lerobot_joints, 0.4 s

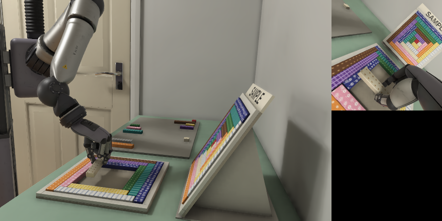R joints 147 41 -83 115 -81 57 52, 164 -538 47, 7 10 -99, 81 -59 0, 9, tips 12 23 104, 13 51 105, 6 38 53, -8 36 46. Torso joints 719. Base. Camera 18 -1165 302, 46 87 -19, 89 -46 3
{"j1.pos": 146.9, "j2.pos": 40.8, "j3.pos": -83.4, "j4.pos": 114.9, "j5.pos": -80.5, "j6.pos": 57.5, "j7.pos": 52.0, "grip.pos": 11, "thumb_x.pos": 12.3, "thumb_y.pos": 23.2, "thumb_z.pos": 104.3, "index_x.pos": 13.0, "index_y.pos": 50.9, "index_z.pos": 105.4, "middle_x.pos": 5.7, "middle_y.pos": 38.3, "middle_z.pos": 52.5, "ring_x.pos": -8.3, "ring_y.pos": 35.9, "ring_z.pos": 46.4, "t1.pos": 718.9, "forward.pos": 0.0, "left.pos": 0.0, "turn_left.pos": 0.0}

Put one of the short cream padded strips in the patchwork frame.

{"j1.pos": 147.0, "j2.pos": 42.3, "j3.pos": -84.5, "j4.pos": 114.5, "j5.pos": -78.8, "j6.pos": 57.2, "j7.pos": 52.7, "grip.pos": 0, "thumb_x.pos": 13.3, "thumb_y.pos": 32.0, "thumb_z.pos": 102.3, "index_x.pos": 14.3, "index_y.pos": 41.9, "index_z.pos": 102.6, "middle_x.pos": 5.7, "middle_y.pos": 38.3, "middle_z.pos": 52.4, "ring_x.pos": -8.3, "ring_y.pos": 36.0, "ring_z.pos": 46.4, "t1.pos": 718.9, "forward.pos": 0.0, "left.pos": 0.0, "turn_left.pos": 0.0}
